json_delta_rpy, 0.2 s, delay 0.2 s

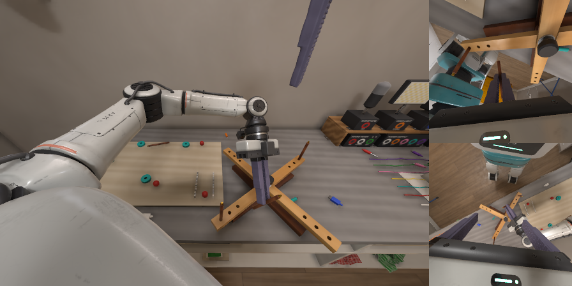R 373 7 474, 0 0 -100, 0 100 0, 128. L 389 58 147, -52 -47 -71, 84 -45 -31, 8. Base. Head 36 40. Camera 139 49 528, 62 44 -64, 58 -81 0

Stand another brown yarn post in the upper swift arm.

{"left": {"position": {"x": 13.8, "y": -45.7, "z": -2.8}, "rotation": {"roll": -6.6, "pitch": -1.1, "yaw": -1.8}, "grip": 0.00}}
